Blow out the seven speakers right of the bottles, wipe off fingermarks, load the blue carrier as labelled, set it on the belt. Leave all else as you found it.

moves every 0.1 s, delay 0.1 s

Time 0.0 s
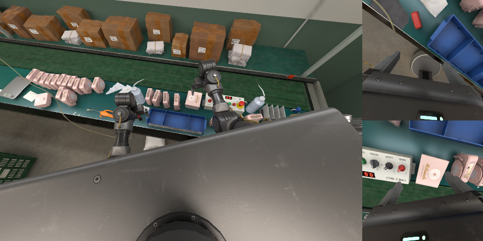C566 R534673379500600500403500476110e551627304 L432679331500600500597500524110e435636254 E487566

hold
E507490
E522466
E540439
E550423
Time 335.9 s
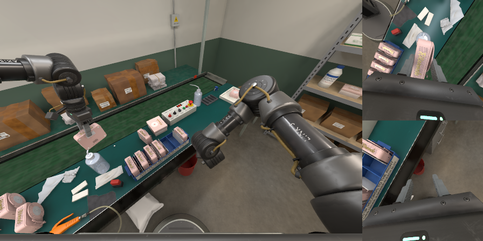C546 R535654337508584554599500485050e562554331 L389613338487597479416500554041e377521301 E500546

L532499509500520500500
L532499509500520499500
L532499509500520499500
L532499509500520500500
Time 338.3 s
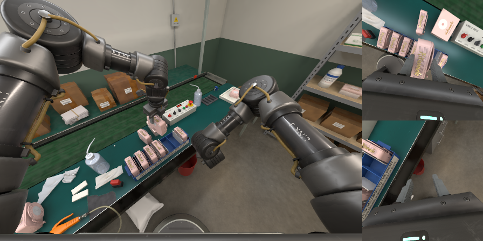C546 R535654337508584554599500485050e562554331 L467613362482597516565500576041e435515322 E500546

L517530504500509500500
L511544503
L505551501
L502549500
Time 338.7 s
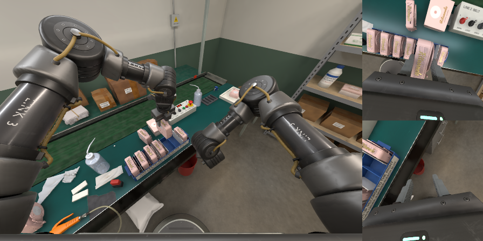C546 R535654337508584554599500485050e562555331 L474625364484597518576500565041e442523325 E500546

L500536499
L500522499
L500509499
hold
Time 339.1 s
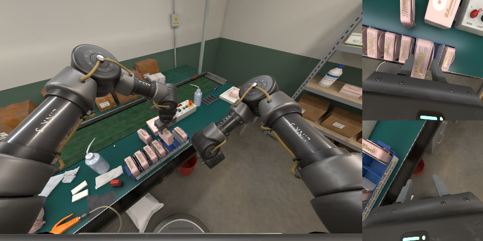C546 R535654337508584554599500485050e562554330 L475640364484597518576500565041e444535327 E500546

hold
L499506500
L499513501
L499524501
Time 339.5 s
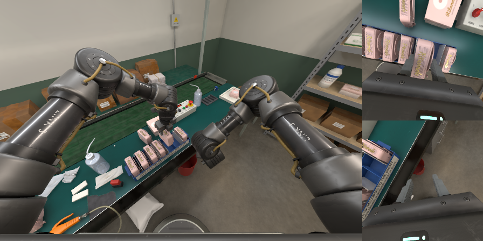C546 R535654337508584554599500485050e562555331 L475643364484597518576500565041e444536327 E500546

L500531501e501528503
L500537499e501535503
L500539499
L500532500
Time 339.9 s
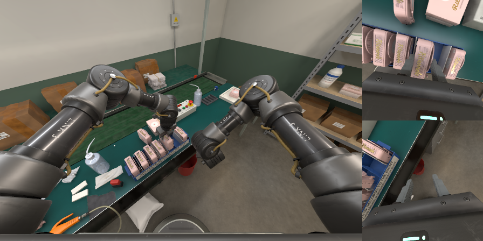C546 R535654337508584554599500485050e562554330 L475656364484597518576500566041e445547328 E500546

L500523500
L500514500
L500510499e499513500
L500505500
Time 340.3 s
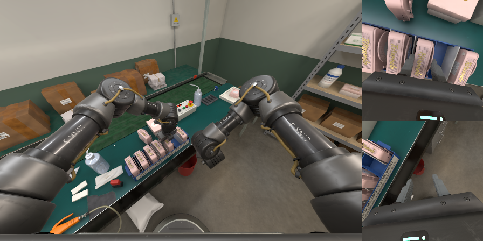C546 R535654337508584554599500485050e562554330 L475665364484597518576500565041e447556328 E500546

L500502499500500500510
L500500499500501500509
hold
L500499500
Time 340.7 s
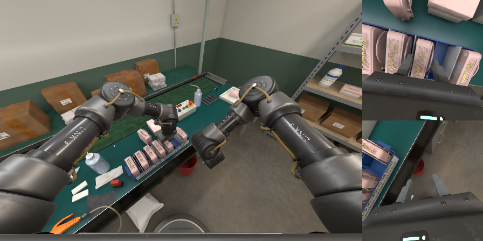C546 R535655337508584554599500485050e562555330 L475667364484597518576500565050e446558328 E500546

hold
hold
L500496500
L500490500
L500482500
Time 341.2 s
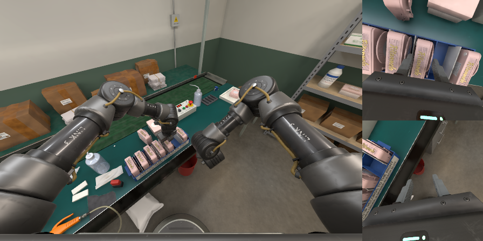C546 R535654337508584554599500485050e562555330 L475666364484597518576500565050e446558328 E500546

L500477499
L500479499
L500486500
L500493500
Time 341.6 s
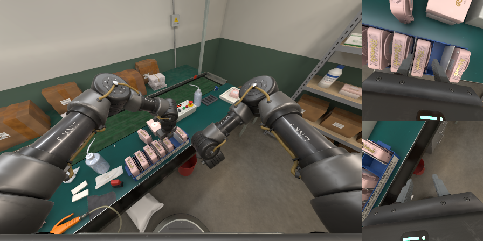C546 R535654337508584554599500485050e562555331 L475658364484597518576500565050e445552329 E500546

hold
hold
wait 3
L500501500
hold
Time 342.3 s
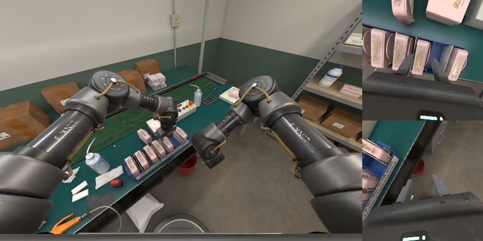C546 R535654337508584554599500485050e562555331 L475657364484597518576500565050e444550329 E500546

hold
hold
B500500504
B500500516
B500500533
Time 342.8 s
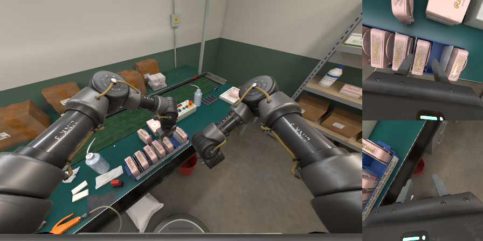C546 R535654337508584554599500485050e562555331 L475657364484597518576500565050e444551329 E500546

R498500500 L497500500 B500500550
B500500560
R497499500 L497500499 B500500567
L499500499 B500500567
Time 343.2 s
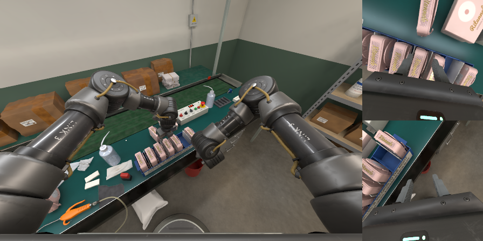C546 R534655337508584554599500485050e562555330 L474657364484597518576501565050e444550329 E500546

L500499499500499500500 B500500563
B500500552
L501500500500500500500 B500500539
L502500500 B500500523
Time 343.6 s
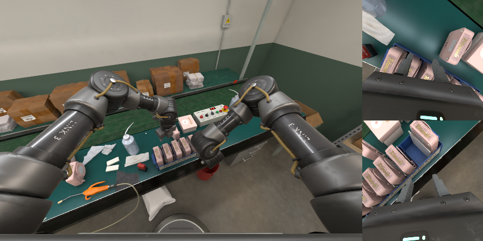C546 R534654337508584554599500485050e562555331 L474657364484597518576500566050e444550329 E500546

R502500500
R503500499 L503499500
hold
L501500500
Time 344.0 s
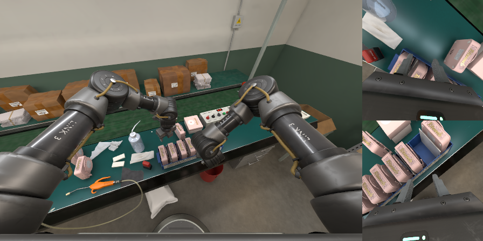C546 R535654337508584554599500485050e562555330 L475657364484597518576500565050e444550329 E500546

R499500500
hold
hold
hold
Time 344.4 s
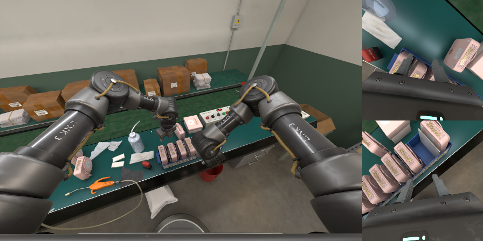C546 R535654337508584554599500485050e562555331 L475657364484597518576500565050e445551329 E500546

L498500497500498500506
L493500494500495500500
L486500490500490499500
L481500485500486498500e475505501
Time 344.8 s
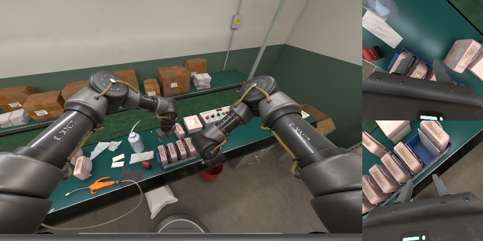C546 R535654337508584554599500485050e562555331 L473657363484597518574500567056e443551329 E500546

L477500482500483498500e469508502
L475500480499481498500e469508501
L474500479499480498500
L475500479499480498500
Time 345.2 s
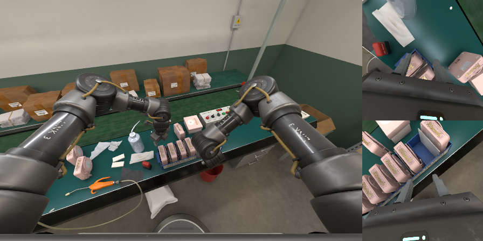C546 R535654337508584554599500485050e562555331 L465657357483598514557499582056e432553329 E500546

L475500479499481499500
L475500480500481499500
L474500482500480499500
L475500482499480498500
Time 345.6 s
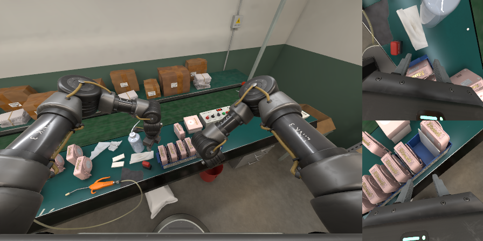C546 R535654337508584554599500485050e562555331 L455657348482598508532498595056e421553328 E500546

L475500483499480498500
L475500483499481498500
L475500483500480498500
L476500484500480498500
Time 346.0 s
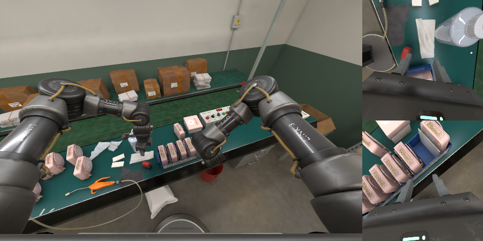C546 R535654337508584554599500485050e562555330 L445657341483599503505498600056e409554325 E500546

L477500486499481498500
L477500486499481498500
L477500487499480499500
L476500487500480499500
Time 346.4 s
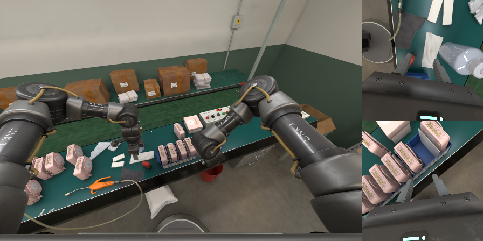C546 R535654337508584554599500485050e562555331 L435657335486599498477499597056e397555321 E500546

L476500488500480498500
L475500488500481498500e472499484
L472500488500481499500e471496482
L467500488501480499500
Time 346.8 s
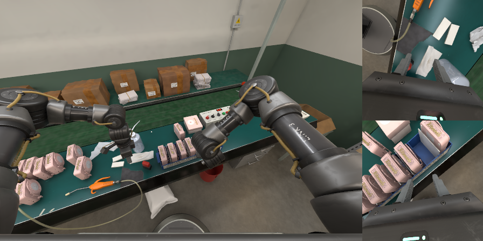C546 R535654337508584554599500485050e562555331 L425657330489599494451500587056e386556315 E500546

L465500488502480499500
L465499490502480500500
L466500491502481500500
L466500493502481500500
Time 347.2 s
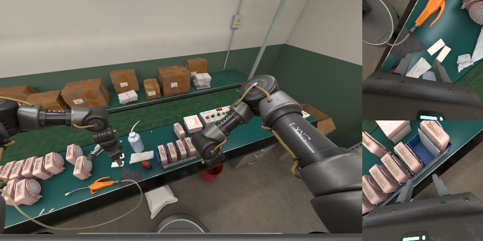C546 R535654337508584554599500485050e562554331 L412657325492599494429499570056e373555305 E500546

L467500495502480499500
L467500497501480499500
L466500498501480499500
L466500499502481500500
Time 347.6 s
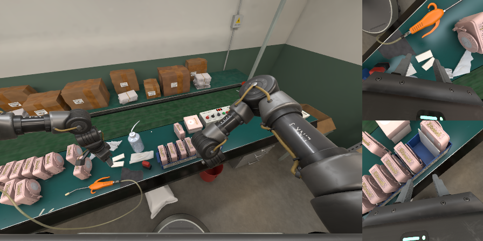C546 R535654337508584554599500485050e562554331 L398657323495600494412498548056e362555294 E500546

L467500500502481500500e485497479
L468500501502481500500
L468500502502480500500
L467501501502480500500
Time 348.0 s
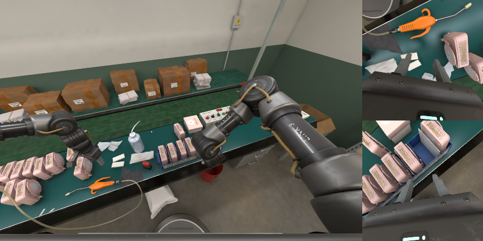C546 R535655337508584554599500485050e562555331 L385658323497600496403498522056e356555285 E500546

L468500501502480499500
L468499501502481499500
L469499501502481499500
L471500501502481500500
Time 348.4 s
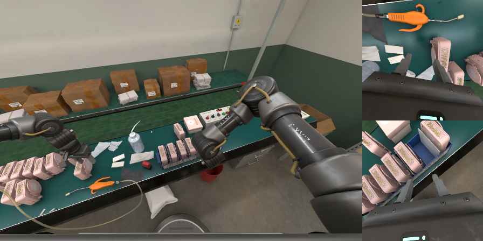C546 R535655337508584554599500485050e562555331 L371658323499600497400499494056e352556277 E500546

L476500501502482500500
L481501501501484500500
L484502501501490500500
L487503501
